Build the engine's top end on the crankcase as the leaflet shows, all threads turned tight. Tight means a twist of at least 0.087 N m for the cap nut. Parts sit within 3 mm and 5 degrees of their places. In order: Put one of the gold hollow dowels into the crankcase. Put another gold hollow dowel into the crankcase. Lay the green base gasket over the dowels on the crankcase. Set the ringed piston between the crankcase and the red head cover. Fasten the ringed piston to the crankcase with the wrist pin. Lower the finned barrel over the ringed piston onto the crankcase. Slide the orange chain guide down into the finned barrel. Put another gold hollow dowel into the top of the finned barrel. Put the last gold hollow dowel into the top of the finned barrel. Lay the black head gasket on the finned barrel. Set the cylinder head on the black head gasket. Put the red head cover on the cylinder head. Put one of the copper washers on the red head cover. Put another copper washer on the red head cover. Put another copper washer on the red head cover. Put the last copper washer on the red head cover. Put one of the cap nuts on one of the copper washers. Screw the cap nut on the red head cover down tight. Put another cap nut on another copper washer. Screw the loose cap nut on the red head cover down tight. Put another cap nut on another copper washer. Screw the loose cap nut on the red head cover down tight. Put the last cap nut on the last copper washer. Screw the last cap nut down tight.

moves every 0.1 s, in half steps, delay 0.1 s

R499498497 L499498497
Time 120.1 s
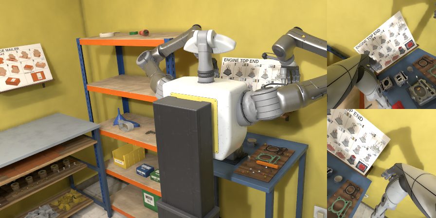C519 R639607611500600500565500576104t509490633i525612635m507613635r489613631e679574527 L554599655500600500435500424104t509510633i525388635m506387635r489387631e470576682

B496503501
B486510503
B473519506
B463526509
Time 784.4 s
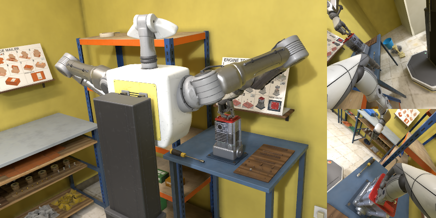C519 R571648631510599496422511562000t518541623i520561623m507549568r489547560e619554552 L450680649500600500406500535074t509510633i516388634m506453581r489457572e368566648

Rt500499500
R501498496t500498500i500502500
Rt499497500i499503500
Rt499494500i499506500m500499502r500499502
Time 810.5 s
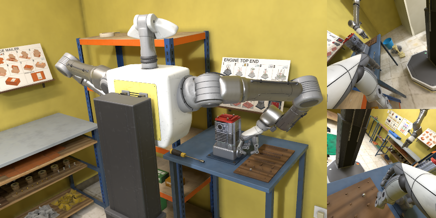C519 R592692600496600497402497518008t517534623i518568624m507547580r489544571e626594531 L451680649500600500406500535074t509510633i516388634m506453581r489457572e368566648

R507536485e496518501
R502516492
R502508494500500500500
hold
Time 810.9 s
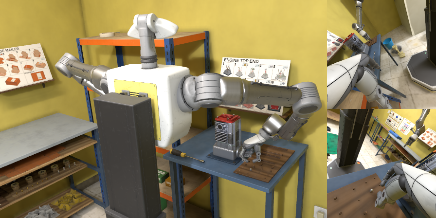C519 R593697598496600497402496518008t517534623i518568624m507547580r489544571e626597531 L451680649500600500406500535074t509510633i516388634m506453581r489457572e368566648

hold
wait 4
R498498499
hold
hold
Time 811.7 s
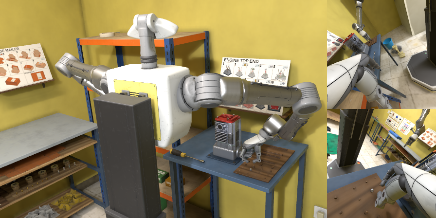C519 R593698598496600497402496518008t517534623i518568624m507547580r489544571e626597531 L451680649500600500406500535074t509510633i516388634m506453581r489457572e368566648

R499500496500502500500
R499508491500506500500
R498514487500510500500
R497518482500512500500
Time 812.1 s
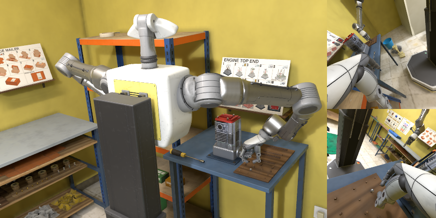C519 R592699597496600497402496521008t517534623i518568624m507547580r489544571e626598529 L451680649500600500406500535074t509510633i516388634m506453581r489457572e368566648

R499518483502512501500
R497516489
R498514493500502500500
R499512496
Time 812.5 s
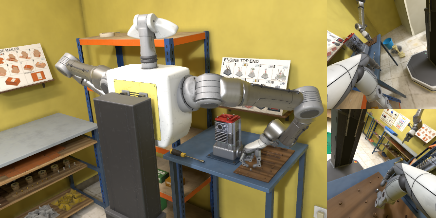C519 R592703595495600498404496527008t517534623i518568624m507547580r489544571e626601527 L451680649500600500406500535074t509510633i516388634m506453581r489457572e368566648

R499512496
R499508496
hold
R499498497
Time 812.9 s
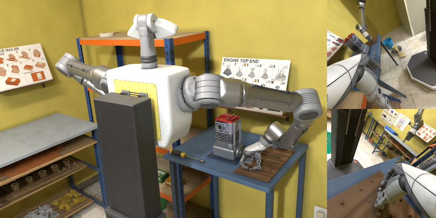C519 R592705594495600498404496527008t517534623i518568624m507547580r489544571e625602526 L451680649500600500406500535074t509510633i516388634m506453581r489457572e368566648

Rt501502500i500498500
Rt501506500i500495500
hold
Rt501506500i501495500
Rt501506500i501495500
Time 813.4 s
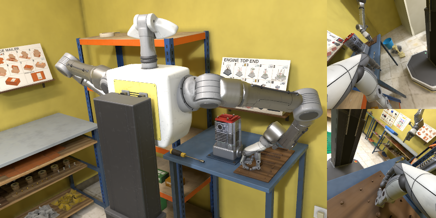C519 R592705595495600498404496527001t518539623i519564624m507547580r489544571e625602527 L451680649500600500406500535074t509510633i516388634m506453581r489457572e368566648

Rt501506500i501495500
Rt500502499i500498499
Rt500505497i500496497m500500499r500500499
Ri501495497m500500497r500500497
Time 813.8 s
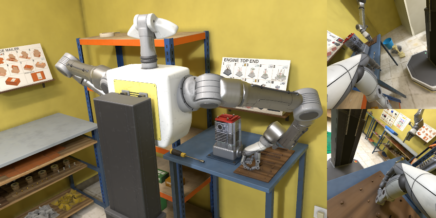C519 R592705595495600498404496527000t518541623i519562624m507547580r489544571e625602527 L451680649500600500406500535074t509510633i516388634m506453581r489457572e368566648

Rt501506498i501494498
Rm500500497r500500497
Rt501507498i501494498m500500497r500500497
Rt501508497i501494497m500500497r500500497
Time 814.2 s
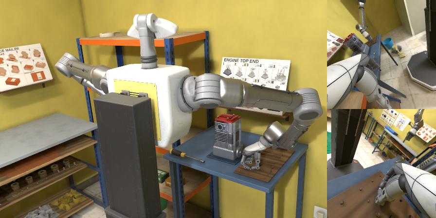C519 R592705595495600498404496527000t518541623i519560624m507547576r489544567e625602527 L451680649500600500406500535074t509510633i516388634m506453581r489457572e368566648

Rt501509497i501493497m500500497r500500497
R499490497t501510496i501492496m500500497r500501497
R499480497
R499470502t501510496m500500497r500501497
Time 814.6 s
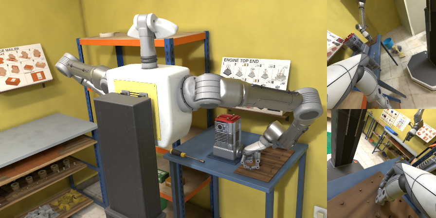C519 R592704595495600498404496527000t518541623i519560624m507547573r489544564e626601526 L451680649500600500406500535074t509510633i516388634m506453581r489457572e368566648

R498462506500498500500
R494446513500496500500t501510496m500500497r500501498
R489428520500492500500
R490414524500490500500
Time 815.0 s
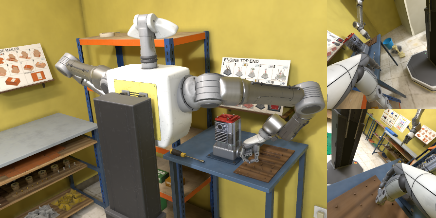C519 R591691598496600498403497524000t518541623i519560624m507547569r489546561e627593527 L451680649500600500406500535074t509510633i516388634m506453581r489457572e368566648

R489406526500490500500t501510496m500501499r500501499
R487404527499490502500
R489404528499490502500
R489404528499490502500
